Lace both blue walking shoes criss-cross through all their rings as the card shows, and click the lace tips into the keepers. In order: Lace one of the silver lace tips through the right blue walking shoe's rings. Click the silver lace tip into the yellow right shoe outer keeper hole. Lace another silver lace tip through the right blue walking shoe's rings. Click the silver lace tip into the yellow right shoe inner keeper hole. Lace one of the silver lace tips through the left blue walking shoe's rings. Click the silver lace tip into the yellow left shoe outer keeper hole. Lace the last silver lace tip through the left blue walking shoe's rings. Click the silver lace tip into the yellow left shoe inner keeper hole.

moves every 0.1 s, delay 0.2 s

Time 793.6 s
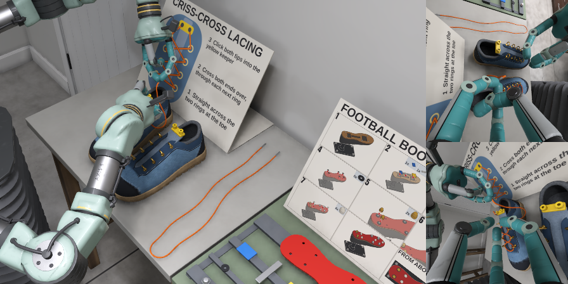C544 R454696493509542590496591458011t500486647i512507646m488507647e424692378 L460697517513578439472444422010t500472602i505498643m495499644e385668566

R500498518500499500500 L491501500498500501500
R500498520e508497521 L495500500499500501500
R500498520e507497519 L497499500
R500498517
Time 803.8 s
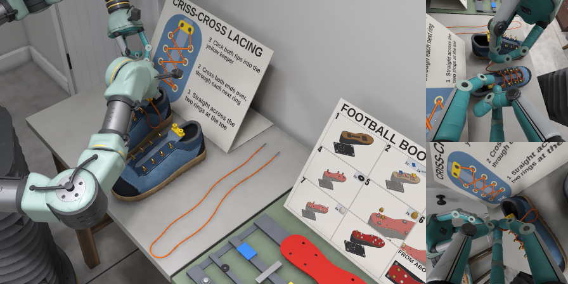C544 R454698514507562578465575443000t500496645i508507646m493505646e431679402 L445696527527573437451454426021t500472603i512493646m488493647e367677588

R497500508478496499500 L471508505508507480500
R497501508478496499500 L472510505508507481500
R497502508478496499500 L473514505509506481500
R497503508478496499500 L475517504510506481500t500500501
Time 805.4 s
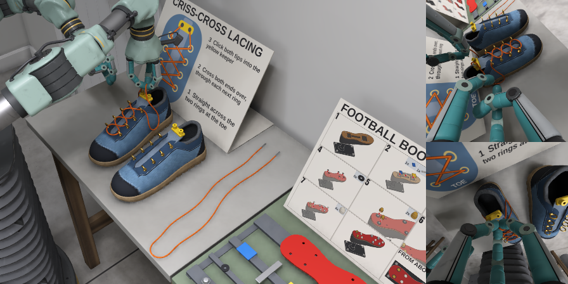C544 R452706522499600500481500402000t500496645i507507646m493506646e413655464 L424711533556564447427507432022t500472601i512493646m488493647e337690605

hold
R498499498
Lt500500498
hold
hold
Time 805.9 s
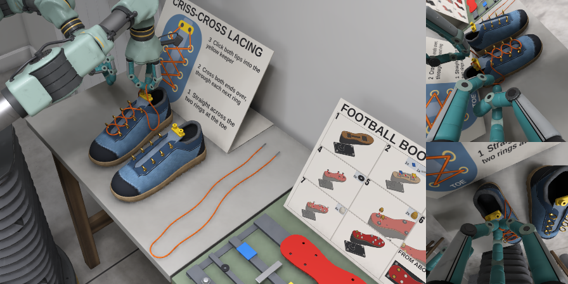C544 R452706522499600500481500402000t500496645i507507646m493506646e413655464 L424711532556564447427507432021t500472603i512493646m488493647e337690605

hold
R498499496 L500498498
Lt500500501
R498499495 Lt500500502
L500499498
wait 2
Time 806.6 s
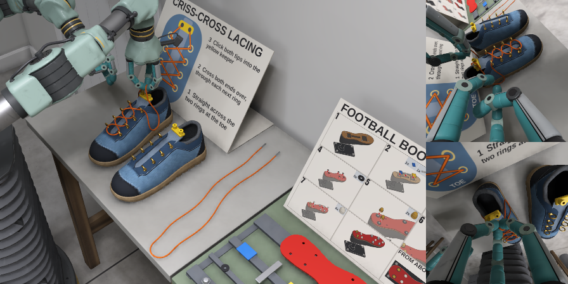C544 R452706522499600500481500402000t500496645i507507646m493506646e413655463 L424710532556564447427507432022t500472602i512493646m488493647e338690605

Lt500500498
R498499498
R499501499498500501500
R499502500497500501500
R500504500495500501500
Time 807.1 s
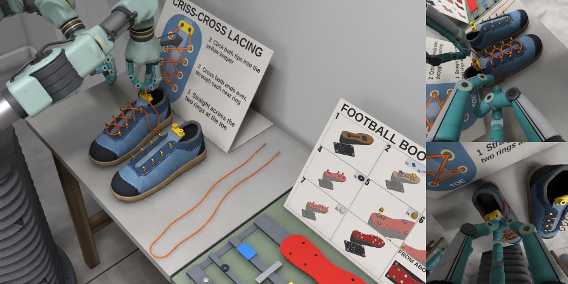C544 R452706522499600500481500402000t500496645i507507646m493506646e413655462 L425711532556564447427507432022t500472601i512493646m488493647e338690605

R499503500496500501500 Lt500500501
Lt500500502
hold
R497499497
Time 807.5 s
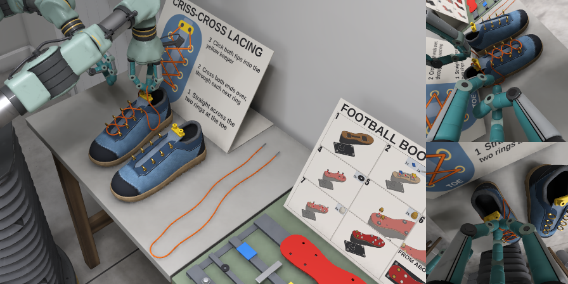C544 R453707522498600496481495402000t500496645i507507646m493506646e409659471 L425711532556564447427507432022t500472601i512493646m488493647e338690605

hold
Lt500500498
hold
hold
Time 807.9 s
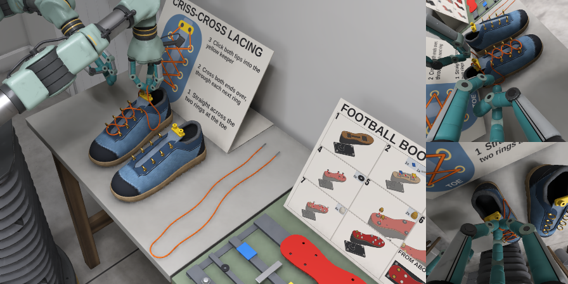C544 R453707523497600495482495402000t500496645i507507646m493506646e406661474 L425711532556564447427507432022t500472603i512493646m488493647e338690605

hold
R497500496 L500498498
R498500493 L501498496500501500500t500500501 B500500503
R500499489500501500500 L503498493500502500500t500500502 B500500507
R502499484500502500500 L506499489500503500500 B500500511
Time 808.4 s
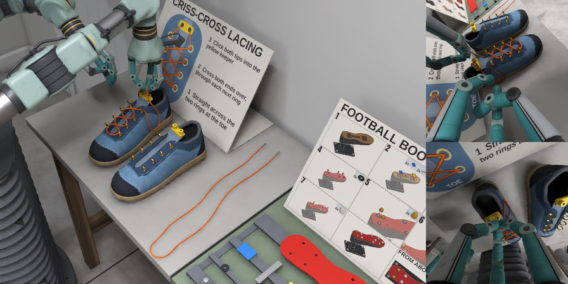C544 R453707523497600495482495402000t500496645i507507646m493506646e406661475 L425711532556564447427507432022t500472601i512493646m488493647e338690605

R504499479500504500500 L508499485500504500500 B500500515
R507499475500505500500 L510499482500504500500 B500500518
R508498473500505500500 L511499480500505500500t500500498 B500500520
R508499472500505500500 L512499479500505500500 B500500521
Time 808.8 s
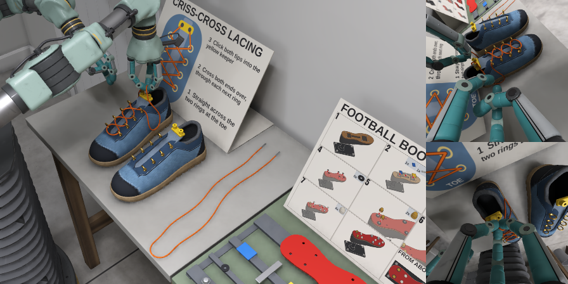C544 R452708523497600494483494402000t500496645i507507646m493506646e411658470 L424711533556564447427506432022t500472603i512493646m488493647e337690604

R508499473501505500500 L512499479500505500500 B500500521
R508499475501505500500 L511498480500505500500 B500500519
R507499478500504500500 L509498483500504500500 B500500516
R505499481500503500500 L507498486500503500500t500500501 B500500512
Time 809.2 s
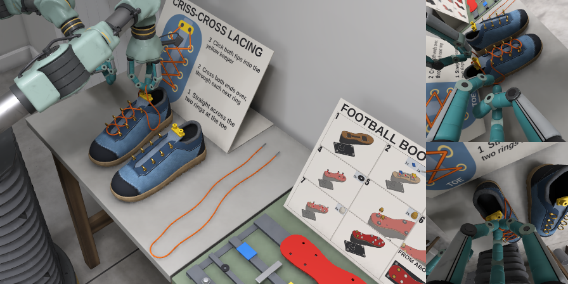C544 R452708523498600494483494402000t500496645i507507646m493506646e417654465 L424711533556564447427506432022t500472601i512493646m488493647e336691603

R503499487500502500500 L505499490500502500500t500500502 B500500508
R502498491
hold
hold
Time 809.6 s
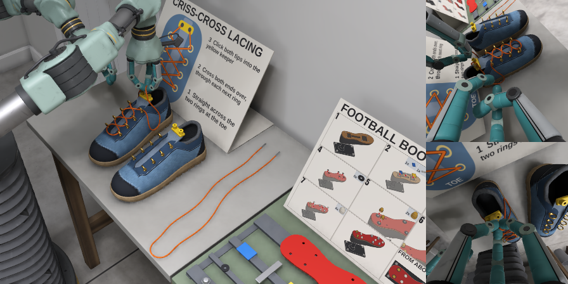C544 R452708523498600495482494402000t500496645i507507646m493506646e421653462 L424710533555564446427506432022t500472601i512493646m488493647e336691602

Lt500500498
hold
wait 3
R499500499499500500500 Lt500500501
R500502500497500501500 Lt500500502
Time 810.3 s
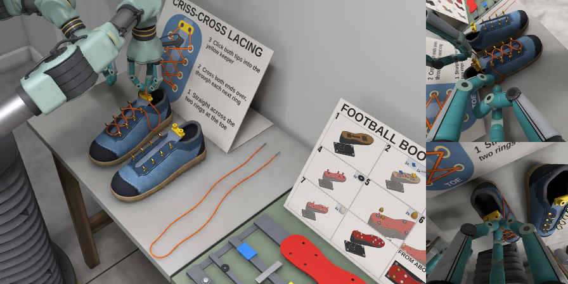C544 R452707522497600495482494402000t500496645i507507646m493506646e421653462 L425711532555564446427506432022t500472601i512493646m488493647e336691601

R500503501496501501500
R500503501495501501500
R499501501
Lt500500498
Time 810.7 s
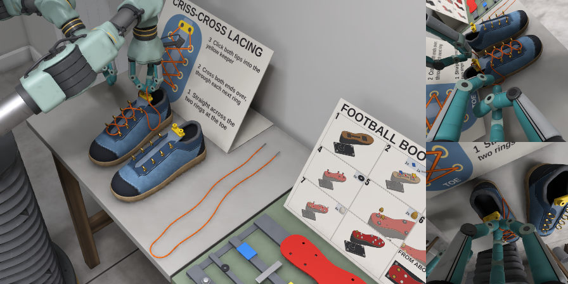C544 R453708522497600492482492402000t500496644i507507646m493506646e420654465 L425711532555564446427506432022t500472602i512493646m488493647e336691601

hold
hold
hold
hold
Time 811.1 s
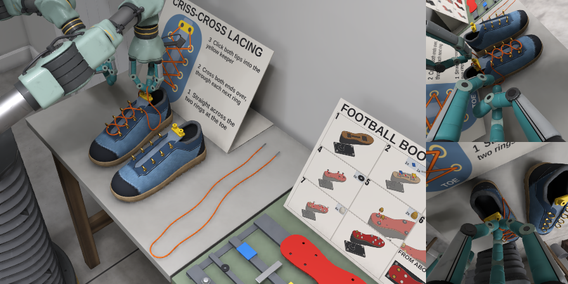C544 R453709523496599489481489402000t500496644i507507646m493506646e418655469 L425711532555564446427506432022t500472601i512493646m488493647e336691601

R499501498 Lt500500501
R499502497 Lt500500502
R499502497
R498502497
R498502498
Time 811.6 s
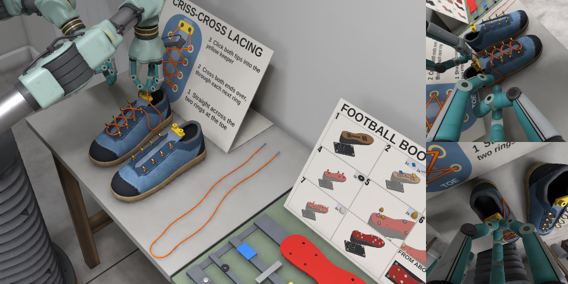C544 R453709523496599489482489402000t500496644i507507646m493506646e418655469 L425711532555564446427506432022t500472602i512493646m488493647e336691601

R498502498 Lt500500498
hold
hold
hold
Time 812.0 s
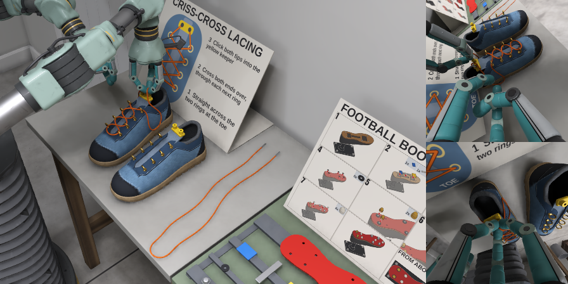C544 R453710523496599489481489402000t500496644i507507646m493506646e418655469 L425710532555564446427506432022t500472601i512493646m488493647e336691601

Lt500500501
hold
Lt500500502
R498502498 Lt500500501
R498503498
R499504497
R499505497 Lt500500499
R499505498 Lt500501498
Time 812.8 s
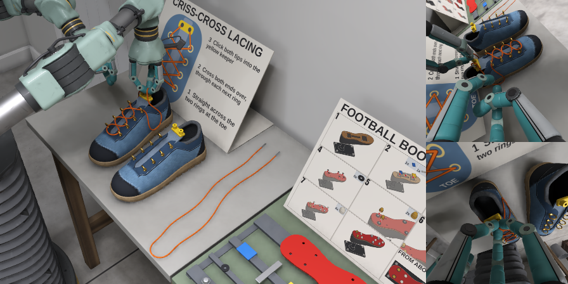C544 R453710523496599489481489402000t500496644i507507646m493506646e418656469 L425711532555564446427506432022t500472602i512493646m488493647e336691601

R499506498
R499506498t500499501i496494498m503495498
R499506498t500497501i494490496m506491497 Lt500500501
R499506498t500497501i492486494m508488495
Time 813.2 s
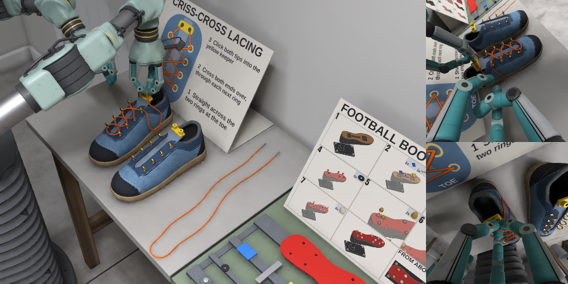C544 R453711523496599489481489402000t500497644i507507646m493507645e418656468 L425710532555564446427506432021t500472601i512493646m488493647e336691601

R499506498i491487494m509489495 Lt500499502
R499505498t500505498i489490493m511492494
Rt500510496i486494492m514496493
R499505499
